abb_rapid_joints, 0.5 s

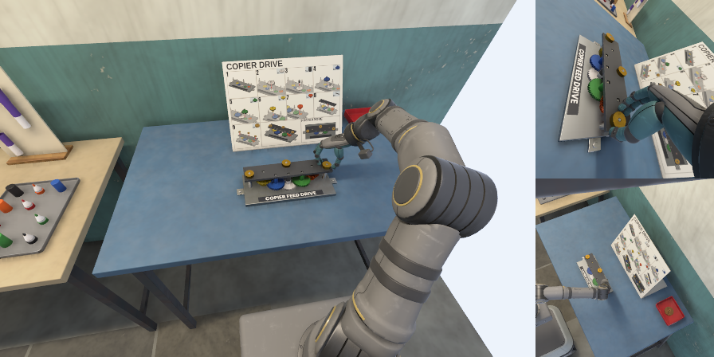R joints 48 29 27 84 25 63 -86, 515 -119 77, 0 -1 -100, 63 78 -1, 32, tips 13 17 104, 20 61 106, 6 61 105. Torso joints 441. Base. Head -9 47. Camera 18 145 573, 68 -11 -73, -16 -99 0
MoveAbsJ [47.5,28.7,27.2,83.6,25.3,62.6,-86.0], vmax, fine, tool0;
g_MoveTo 31.6;
Set_thumb [12.8,17.3,104.5];
Set_index [19.8,61.4,105.6];
Set_middle [5.6,61.5,105.1];
Set_torso [440.6];
Set_base [0.0,0.0,0.0];
Set_head [-9.2,46.6];

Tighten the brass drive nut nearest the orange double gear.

MoveAbsJ [39.5,49.9,30.6,51.5,11.3,96.6,-110.3], vmax, fine, tool0;
g_MoveTo 32.1;
Set_thumb [12.9,16.5,104.5];
Set_middle [5.6,61.5,105.0];
Set_base [-0.1,0.0,0.0];
